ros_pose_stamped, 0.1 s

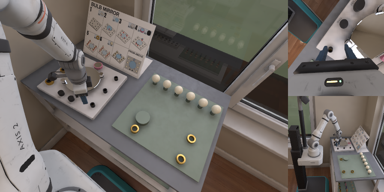R 393 300 84, -4 4 -100, 62 79 1, 56. Base. Camera 205 -106 671, 50 26 -82, 56 -82 8
pose: {position: {x: 0.3928, y: 0.2996, z: 0.0841}, orientation: {x: -0.327, y: -0.945, z: -0.013, w: 0.024}}
gripper: {position: 0.0559}
base: {forward: 0.0000, left: 0.0000, turn_left: 0.000}

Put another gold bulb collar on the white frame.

pose: {position: {x: 0.3992, y: 0.2442, z: 0.0840}, orientation: {x: -0.322, y: -0.946, z: -0.014, w: 0.029}}
